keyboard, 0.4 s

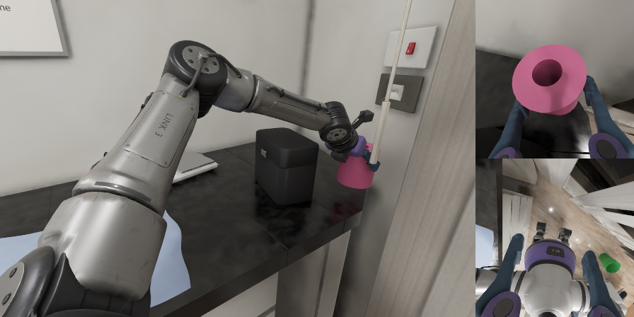R 245 41 139, 0 100 0, 54 0 -84, 100. L 330 268 639, 58 64 50, 66 0 -75, 91. Camera 387, 0 38 92, 100 0 0

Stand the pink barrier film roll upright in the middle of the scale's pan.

L> a23 r76 w20 q10 x9
